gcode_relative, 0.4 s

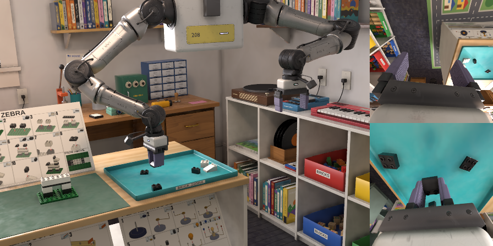R 270 -302 858, 0 0 -100, -97 -23 0, 30. L 393 192 1039, 0 0 -100, 0 -100 0, 94. Base. Camera 1779 -664 1379, -93 29 -24, 31 95 -4

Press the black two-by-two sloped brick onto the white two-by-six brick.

T1 G91 G1 X0.9 Y-92.4 Z12.2 A0.1 B0.0 C-1.2 S0.0
